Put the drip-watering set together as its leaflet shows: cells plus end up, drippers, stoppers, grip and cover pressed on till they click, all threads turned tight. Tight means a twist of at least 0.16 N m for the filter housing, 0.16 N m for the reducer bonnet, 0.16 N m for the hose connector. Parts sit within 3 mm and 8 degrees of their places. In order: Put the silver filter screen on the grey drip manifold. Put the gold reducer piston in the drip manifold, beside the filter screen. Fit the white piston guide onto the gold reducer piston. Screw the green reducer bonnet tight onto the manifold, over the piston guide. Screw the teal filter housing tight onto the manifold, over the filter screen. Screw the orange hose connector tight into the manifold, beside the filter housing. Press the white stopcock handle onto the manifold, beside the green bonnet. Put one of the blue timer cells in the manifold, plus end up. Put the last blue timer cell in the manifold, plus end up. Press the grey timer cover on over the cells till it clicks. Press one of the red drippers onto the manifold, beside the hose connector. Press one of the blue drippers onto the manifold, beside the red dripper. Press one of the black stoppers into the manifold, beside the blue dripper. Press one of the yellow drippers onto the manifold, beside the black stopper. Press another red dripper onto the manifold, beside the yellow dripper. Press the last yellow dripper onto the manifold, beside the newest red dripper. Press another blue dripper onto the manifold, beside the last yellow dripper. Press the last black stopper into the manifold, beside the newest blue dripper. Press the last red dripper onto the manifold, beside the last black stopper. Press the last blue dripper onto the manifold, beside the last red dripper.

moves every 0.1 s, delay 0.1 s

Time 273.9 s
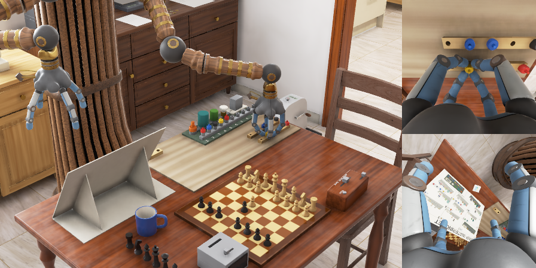C529 R368736705500600500570500571195t500390679i609500679m500609679r391500679e270677738 L567813802500600500499500600021t500521676i520504676m496480676r481495676e466721819

Lt500490494i484496490m504516490r517505490
Lt500489494i483496490m504517490r518505489
L500499501i482496489m504518489r519505488
Lt500488493i481495489m504519489r520505488
L500497501t500487493i480495488m504520488r521505487
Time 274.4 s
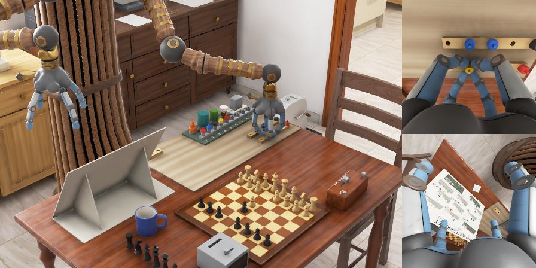C529 R368736705500600500570500571195t500390679i609500679m500609679r391500679e270677738 L567813802500600500499500600020t500521676i519505676m495481676r481495676e466721819

L500496501t500486492i480495487m505521487r522505486
L500494501
L500491501
L499481502
L497470504e495490490
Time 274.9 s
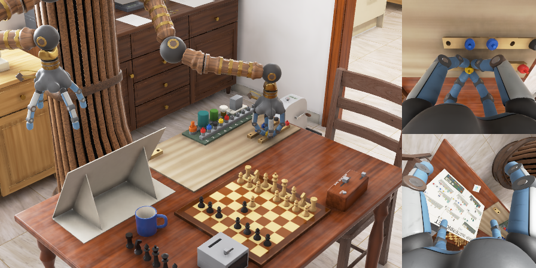C529 R368736705500600500570500571195t500390679i609500679m500609679r391500679e270677738 L567811802500600500499500600016t500519676i515506674m495484674r483494675e466721819

L486468512t500489493i482494489m504517489r519505488
L475473522500499501500
L465483530e465511498
L460493535e461515502
L457499538501499501500e460517507
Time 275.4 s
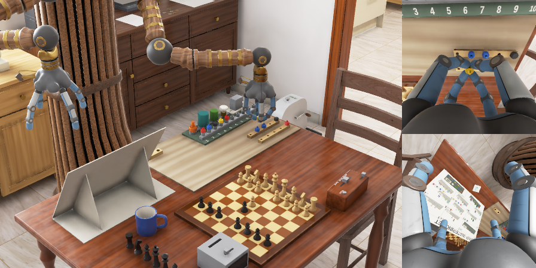C529 R368737705500600500570500571195t500390679i609500679m500609679r391500679e270677738 L555797811501600499498501600014t500518675i516506674m496484674r484495675e453722815

L457500538e461516509
L457501538m503517489r519504488e463515510
L460502535501499502500e466513511
L470506527e476510510
L482509517e486507507
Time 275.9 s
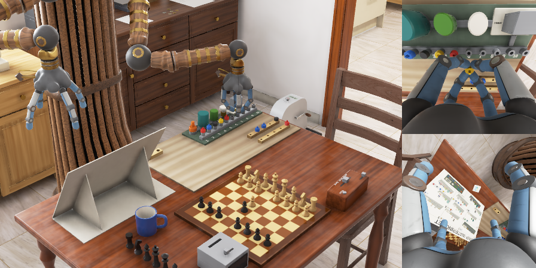C529 R368736705500600500570500571195t500390679i609500679m500609679r391500679e270677738 L533797830501600499496501600014t500518675i516506674m496484674r484495675e430730820

L492508509e495503503
hold
Li482494488m502517489
hold
hold
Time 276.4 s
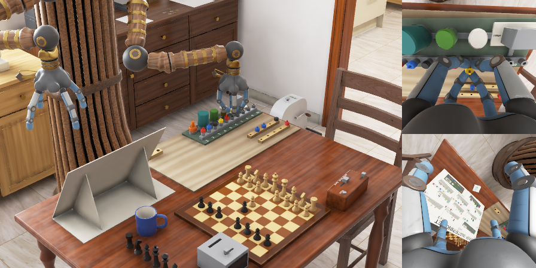C529 R368737705500600500570500571195t500390679i609500679m500609679r391500679e270677738 L530800833500600500496500600014t500518675i516506674m496484674r484495675e427732822

L499501502500500499500
L499503501501500499500
L499505501502500498500
L499505501m501517489r519503488
L499505501
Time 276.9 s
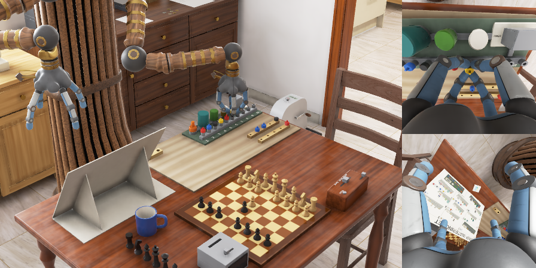C529 R368736705500600500570500571195t500390679i609500679m500609679r391500679e270677738 L529801833502600502496498600014t500518675i516506673m496484674r484495675e425733823

L500505501
L500505501
L500505502
L500507502
L500509502500500500500t501490494
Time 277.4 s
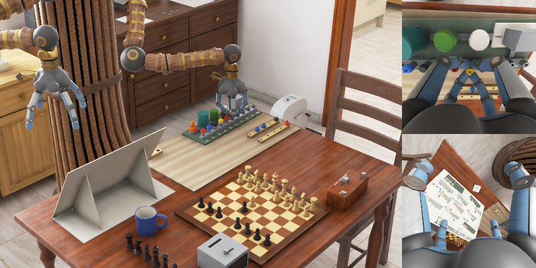C529 R368736705500600500570500571195t500390679i609500679m500609679r391500679e270677738 L529803833502600502496498600014t500518675i515506673m495484674r484494675e424734824

L500511502t500489494i484494491m505517490r520506488
L500500501
hold
hold
hold
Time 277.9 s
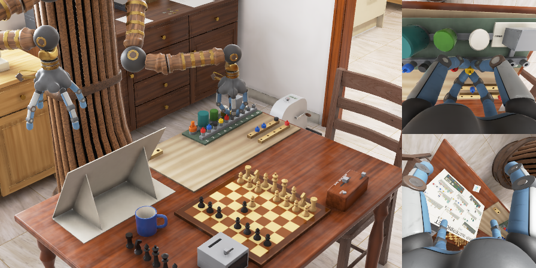C529 R368737705500600500570500571195t500390679i609500679m500609679r391500679e270677738 L529803832502600502496498600014t500518675i516506673m496484674r484494674e424734824

hold
Li482494489m503517490r518506489
hold
L500500502
L500499502
L499498502500500498500
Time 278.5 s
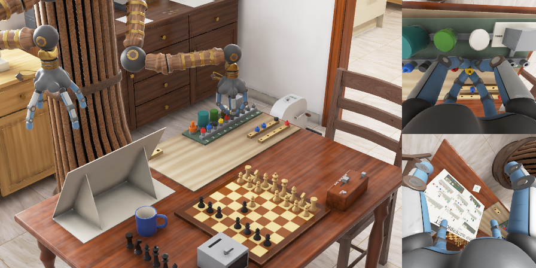C529 R368736705500600500570500571195t500390679i609500679m500609679r391500679e270677738 L529802832502600502496498600014t500518675i516506673m496484674r484494674e424734824

L499498502501500496500
L499500501
L500502501
L500504501
L500505501
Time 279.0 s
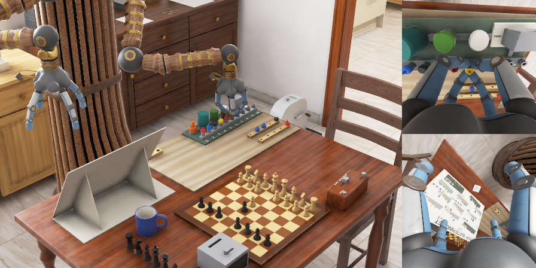C529 R368736705500600500570500571195t500390679i609500679m500609679r391500679e270677738 L529802833506600503496497600014t500518675i516506673m496484674r484494674e422735825

L500507501
L500509501
L500511501i484494490r519506488
L501500501500500500500
L500500501
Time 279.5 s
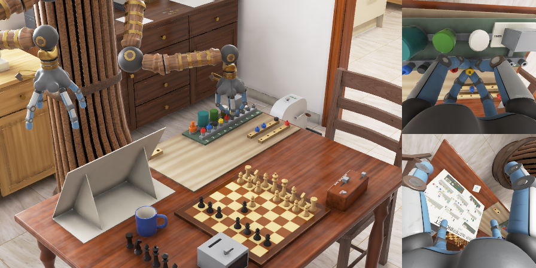C529 R368736705500600500570500571195t500390679i609500679m500609679r391500679e270677738 L529803833506600503496497600014t500518675i515506672m496484674r484494674e422735825

hold
L499500502
hold
hold
hold
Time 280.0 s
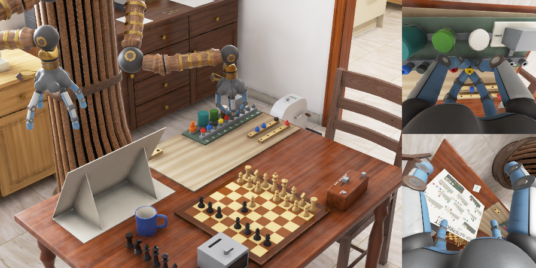C529 R368736705500600500570500571195t500390679i609500679m500609679r391500679e270677738 L529803832506600503496497600014t500518675i516506673m496484674r484494674e421735826

L499501502
L499503502
L499504502
L499505502
L499506502
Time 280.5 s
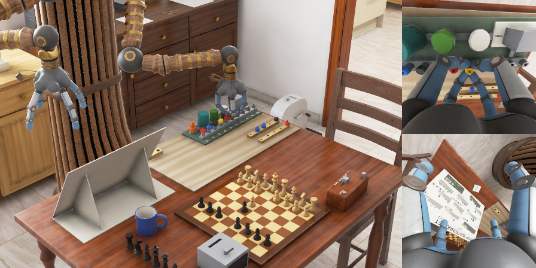C529 R368736705500600500570500571195t500390679i609500679m500609679r391500679e270677738 L529804832506600503496497600014t500518675i516506673m496484674r484494674e421735826

L499506502
L499506502
L499508502
hold
hold
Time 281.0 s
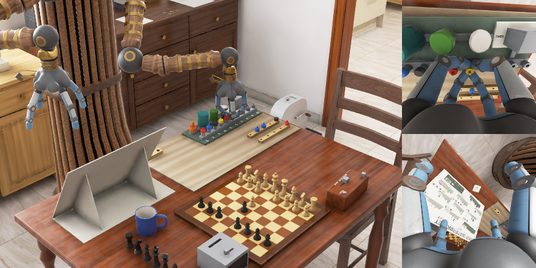C529 R368736705500600500570500571195t500390679i609500679m500609679r391500679e270677738 L529806832507600503496497600014t500518675i515506673m496484674r484494674e421736827

Lt500490494i485496492m503515491r517504490
Lt500495498i493497497m502507497r508502496
L499505503t500501500i500499500m500500501r500500501
L499502503i501500500m500499500r499500500
L499494502499500501500t500502500i502500500m500499500r499500500
L499483502t500502500i503500500m500499499r499501499e501493493
L500475502t500504500i504500500m500497499r498501499
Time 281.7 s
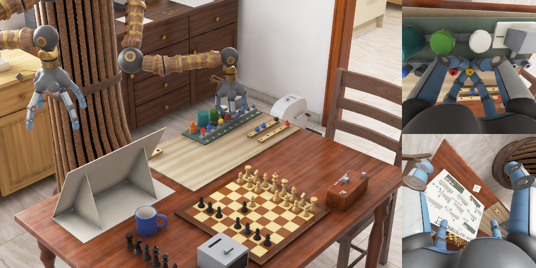C529 R368737705500600500570500571195t500390679i609500679m500609679r391500679e270677738 L529805832506600503496498600018t500520675i517507673m496482675r481494675e421736826

L502473500t500512502i514497503m502486502r486503502
L513481496500500501500t500513503i515495505m503484504r484504504
L527491493t500511502i513495504m503486504r486504503
L538498490500501502500t500506502i508496503r492503502e541490489
L544500487499501502500t500503501m501496502r496502501e547487489
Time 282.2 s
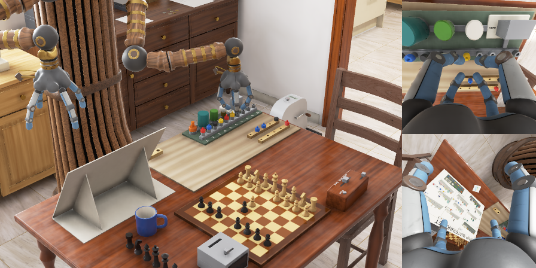C529 R368736705500600500570500571195t500390679i609500679m500609679r391500679e270677738 L535794831505600503496498600046t500533678i532502677m499468677r468498678e428732822

L546501485498501502500i503499501m501498501e548486492
L545503486498501501500e547486495
L540511487498501500500e542489499
L533518490498501500500m500499500e535493503
L521521494
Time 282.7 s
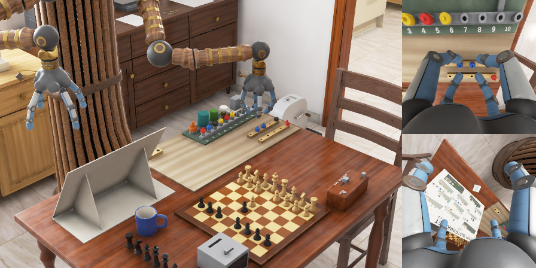C529 R368736705500600500570500571195t500390679i609500679m500609679r391500679e270677738 L558797823500600501498499600052t500536679i536500678m500464679r464500679e454725819

L509519497499501499500
L501512499
L499504501499500499500
hold
hold
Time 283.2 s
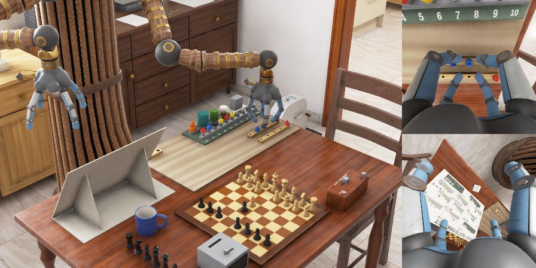C529 R368736705500600500570500571195t500390679i609500679m500609679r391500679e270677738 L564805821500600500500500600053t500536679i536500678m500463679r464500679e461725821

hold
L500507501t500495500i496500500m500505500r504500500
L499514501
L499516501t500495500m500505500r504500500
L500514501t500495500i496500500m500505500r505500500
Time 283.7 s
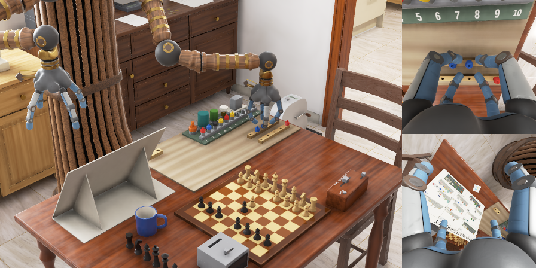C529 R368736705500600500570500571195t500390679i609500679m500609679r391500679e270677738 L564808821500600500500500600047t500533679i534500679m500466679r466500679e460727822

L500510501t500495500i496500500m500505500
L500505501t500495500i496500500m500505500r505500500
Lt500495500i496500500m500505500r505500500
Lt500495500i496500500m500505500r505500500
Lt500495500i496500500m500501500r505500500
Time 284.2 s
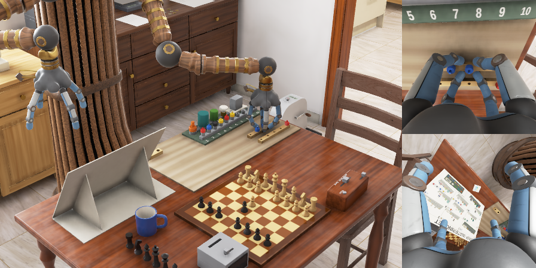C529 R368736705500600500570500571195t500390679i609500679m500609679r391500679e270677738 L564813821500600500499500600033t500526679i529500679m500472679r472500679e461728823

Lt500500499i495500501r500501500
Lt500501499i495500500
Li495500500
Lt500496499i495499498m500506498r506500498
Lt500494498i492499496m501509496r509500496
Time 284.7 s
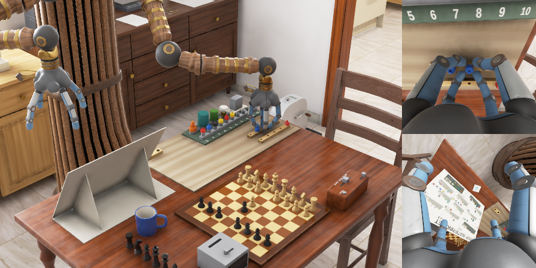C529 R368736705500600500570500571195t500390679i609500679m500609679r391500679e270677738 L564812820500600500499500600032t500525679i523501680m499473679r473500679e461728823

hold
Lt500496498
Li493499496m501507497r507501497
L500500502t500497498i492498495m501508496r508502496
L500499502t500496498i491498495m501509495r509502496e502496497
L500498502t500495498i490498495m502510495r510502495
L500496501t500495497i489498494m502511494r511502494
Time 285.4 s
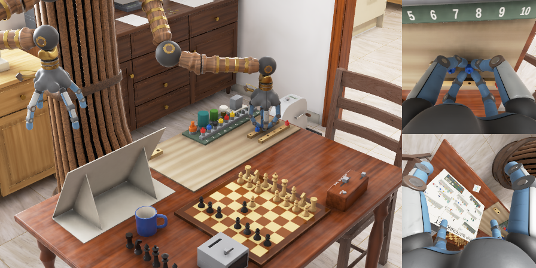C529 R368736705500600500570500571195t500390679i609500679m500609679r391500679e270677738 L564812820500600500500500600022t500520677i520502677m498478677r478498678e461728823

L500495501t500494497i488498494m502512494r512502494
L500492501t500493496i488497493m503513493r513503493
L499483502t500492496i487497493m503513493r514503493
L497475503t500493496i488497493m502511494
L487473510500499500500t500492496i487498493m501511494r513501493
